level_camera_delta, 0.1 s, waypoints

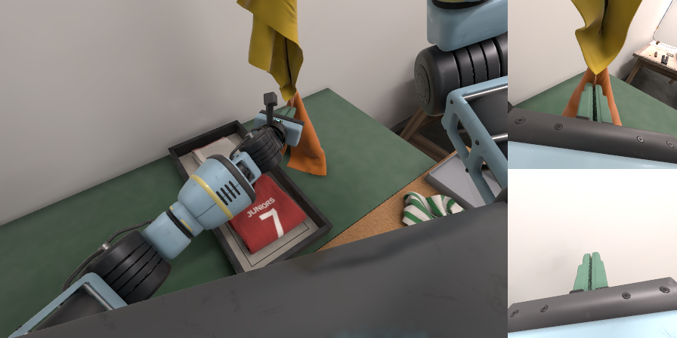R 34 -83 478, -54 11 83, 84 1 55, 2. L 98 401 509, 40 21 89, 91 0 -41, 2. Base. Head -15 52. Camera 1398, 0 79 61, 100 0 0

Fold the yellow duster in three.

R498518498500500500498 L500502500499500501499 B500500500
